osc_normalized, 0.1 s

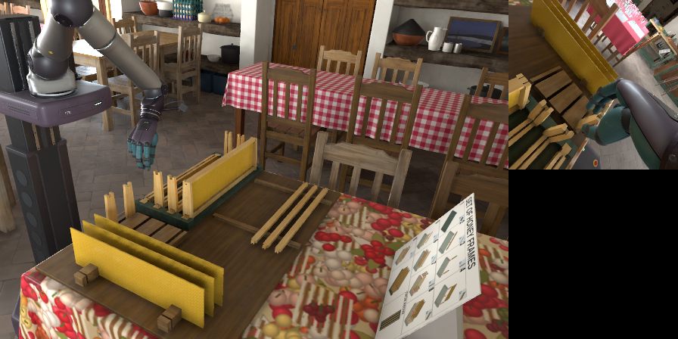R 428 27 966, -1 -3 -100, 32 -95 2, 24, tips 15 27 125, 24 67 126, 7 67 126, -10 40 66, -22 40 59. Base. Camera 1234 -802 1526, -41 79 -45, 88 48 5

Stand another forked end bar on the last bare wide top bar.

[-0.012, -0.032, -0.001, 0.004, -0.002, 0.114, 0.49, 0.000, 0.000, 0.000, 0.000, 0.000, 0.000, 0.000, 0.000, 0.000, 0.000, 0.000, 0.000, 0.000, 0.000, 0.000, 0.000, 0.000, 0.000]
